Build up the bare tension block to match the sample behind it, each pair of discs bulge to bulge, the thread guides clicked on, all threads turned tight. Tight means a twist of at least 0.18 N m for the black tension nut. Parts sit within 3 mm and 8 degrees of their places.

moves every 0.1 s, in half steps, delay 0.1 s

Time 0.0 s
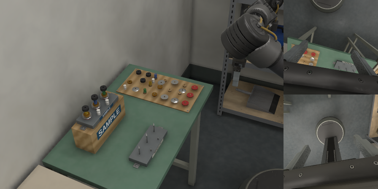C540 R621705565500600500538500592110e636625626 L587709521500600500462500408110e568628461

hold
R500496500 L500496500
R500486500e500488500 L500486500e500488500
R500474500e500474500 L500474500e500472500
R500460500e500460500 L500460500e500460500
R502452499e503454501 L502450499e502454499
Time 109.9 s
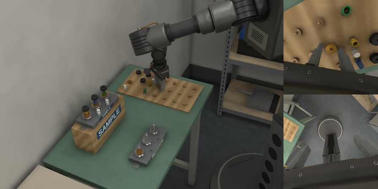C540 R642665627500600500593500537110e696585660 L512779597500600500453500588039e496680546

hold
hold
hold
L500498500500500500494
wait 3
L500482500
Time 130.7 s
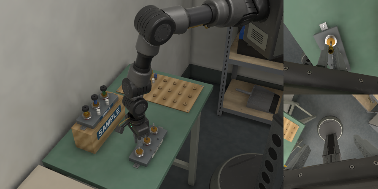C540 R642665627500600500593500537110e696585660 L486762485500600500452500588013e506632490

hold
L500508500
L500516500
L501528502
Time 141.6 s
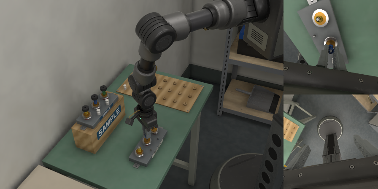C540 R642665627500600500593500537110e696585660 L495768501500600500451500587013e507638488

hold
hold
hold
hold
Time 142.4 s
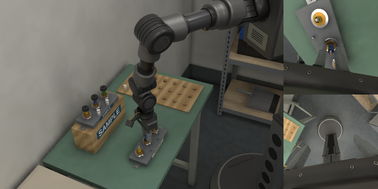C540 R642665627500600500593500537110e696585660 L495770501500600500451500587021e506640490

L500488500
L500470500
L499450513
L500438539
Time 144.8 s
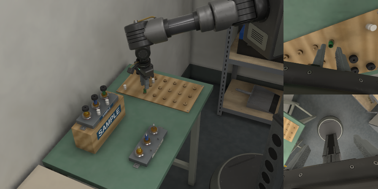C540 R642665627500600500593500537110e696585660 L493771588500600500449500586026e492668538

hold
L500516500
L500532500
L501536497
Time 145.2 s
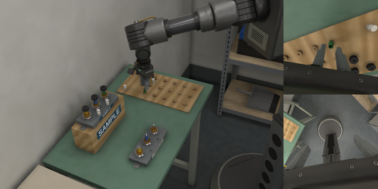C540 R643665627500600500593500537110e696585660 L493773588500600500449500586026e492668538

L502526499
L502514499
hold
hold
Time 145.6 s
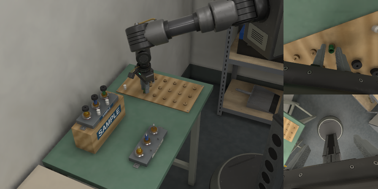C540 R642665627500600500593500537110e696585660 L493778588500600500449500586026e493671539

L500500500500500500484
hold
L500500500
hold
hold
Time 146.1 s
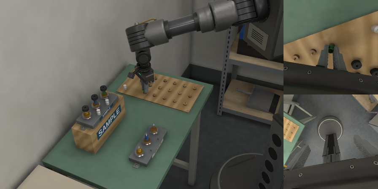C540 R642665627500600500593500537110e696585660 L493778588500600500449500586013e493671539

L501500497500500500497
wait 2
L501482497
L501460497
L501430488
L505412476
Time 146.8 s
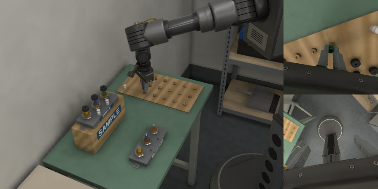C540 R642665628500600500593500537110e696585660 L493774588500600500449500586013e493669538

L508418446
L511438418
L511462398
L514478390
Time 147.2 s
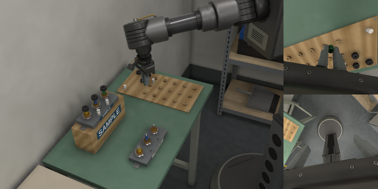C540 R643665627500600500593500537110e696585660 L494760581500600501449499586013e492660525

L514492386
L515496388
L514498386
L515500388e531452429
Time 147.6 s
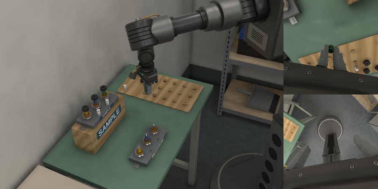C540 R642665627500600500593500537110e696585660 L497756556500600500449499586013e496649508

L514502390e535454432
L514504390
L513506389
L513512398
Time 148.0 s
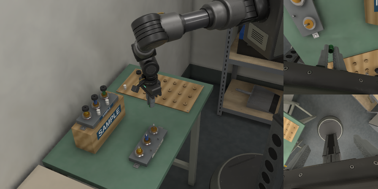C540 R643665627500600500593500537110e696585660 L500757537500600500449499586013e503639494

L510516421
L507518448
L502514475
hold
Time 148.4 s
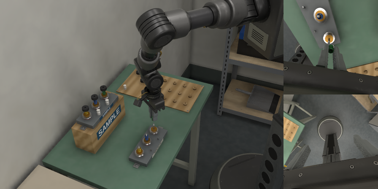C540 R643665627500600500593500537110e696585660 L503760517500600500449500586013e507634489

L500500500
hold
hold
L503504501
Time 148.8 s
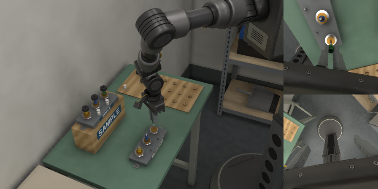C540 R642665627500600500593500537110e696585660 L503761516500600500449500586013e507634489

L502510504
L502516504
L501522502
L502532499
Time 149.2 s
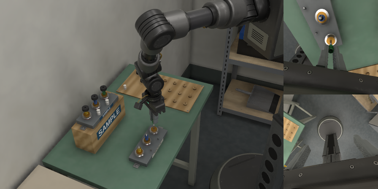C540 R643665627500600500593500537110e696585660 L503762517500600501449499586013e506636490

L500540500
L500536500
L500524500
L502512499
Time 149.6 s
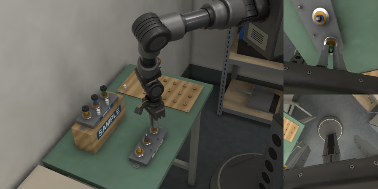C540 R643665627500600500593500537110e696585660 L503769517500600500449500586013e503641494

hold
hold
L502500499500500500508
hold
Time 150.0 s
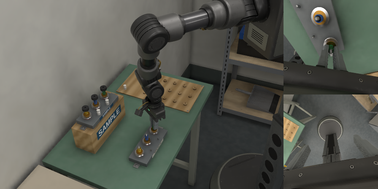C540 R643665627500600500593500537110e696585660 L503771517500600500449500586013e502642495

hold
hold
L500498500
L500486500
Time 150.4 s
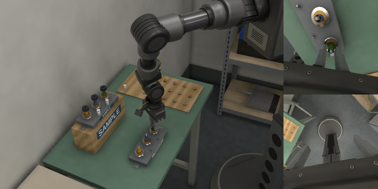C540 R642665627500600500593500537110e696585660 L503771517500600500449500586021e502642495

L500466500e518480472
L496446515500498500500
L490434540500498500506
L480444573500498500500
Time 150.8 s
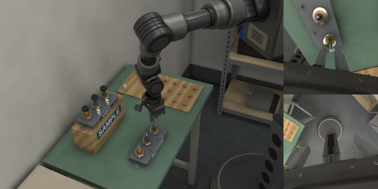C540 R642665627500600500593500537110e696585660 L503765517500600500449500586021e505638491

L473466600500496500500
L469488615499494498500
L465498621
L464500619500496500500
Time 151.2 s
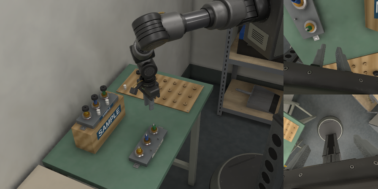C540 R643665627500600500593500537110e696585660 L497757538500600500446500584027e503640495

L464500615500496500500
L461498612498494501500
L454498613498494501500
L448500609
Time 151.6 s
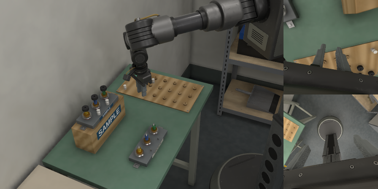C540 R643665627500600500593500537110e696585660 L489757561501600500443500582027e496651510

L443502607501496502500
L440506606501494502500e486534601
L438512605501492502500
L442528599
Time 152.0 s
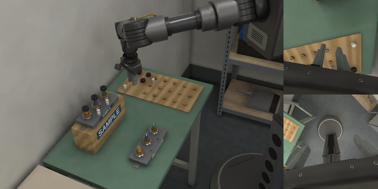C540 R642665627500600500593500537110e696585660 L477758582501600500440500580027e492660528

L450550588
L462560566
L476558535
L488542512
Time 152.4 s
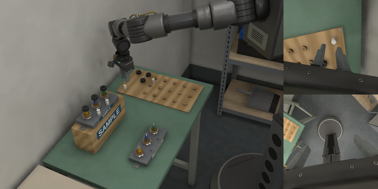C540 R642665628500600500593500537110e696585660 L468767598501600500439501579027e493668550

hold
L498504496501498502500
hold
hold
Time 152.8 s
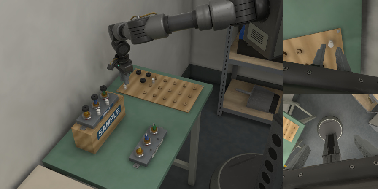C540 R643665627500600500593500537110e696585660 L467771599500600500438500579027e494671554

L500510500
L501522497
L501534497
L501538497
